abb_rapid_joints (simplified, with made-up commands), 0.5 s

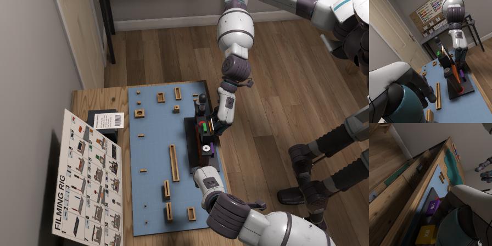R joints 116 53 -104 131 45 -40 0, 606 -44 56, 51 -3 -86, 5 100 -1, 20, tips 22 30 153, 23 85 154, 9 56 79. L joints 89 65 -51 101 116 -69 -49, 688 286 190, 5 -20 -98, -22 95 -21, 37, tips 21 -29 153, 34 -86 155, 9 -87 154. Torso joints 404. Base. Camera 828 760 1167, -9 -60 -79, -99 13 1
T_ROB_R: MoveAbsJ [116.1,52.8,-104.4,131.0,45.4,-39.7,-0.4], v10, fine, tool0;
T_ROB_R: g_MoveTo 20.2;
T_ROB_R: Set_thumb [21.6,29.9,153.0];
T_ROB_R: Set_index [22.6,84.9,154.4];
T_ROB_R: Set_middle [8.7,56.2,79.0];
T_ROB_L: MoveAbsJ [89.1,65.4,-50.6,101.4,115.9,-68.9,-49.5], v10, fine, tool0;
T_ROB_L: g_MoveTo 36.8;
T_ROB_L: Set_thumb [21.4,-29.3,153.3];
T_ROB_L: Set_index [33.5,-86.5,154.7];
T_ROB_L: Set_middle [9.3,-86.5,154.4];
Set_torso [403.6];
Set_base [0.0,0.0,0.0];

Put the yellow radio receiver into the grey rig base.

T_ROB_R: MoveAbsJ [115.2,52.5,-105.3,130.7,42.6,-39.3,1.1], v30, fine, tool0;
T_ROB_R: g_MoveTo 4.7;
T_ROB_R: Set_thumb [22.7,42.0,150.1];
T_ROB_R: Set_index [24.9,72.0,151.5];
T_ROB_R: Set_middle [8.7,56.3,79.0];
T_ROB_L: MoveAbsJ [89.1,65.4,-50.7,101.4,115.9,-68.9,-49.5], v10, fine, tool0;
T_ROB_L: g_MoveTo 36.6;
T_ROB_L: Set_thumb [21.0,-28.9,152.8];
T_ROB_L: Set_index [33.5,-86.4,154.7];
Set_base [-0.1,0.0,0.0];
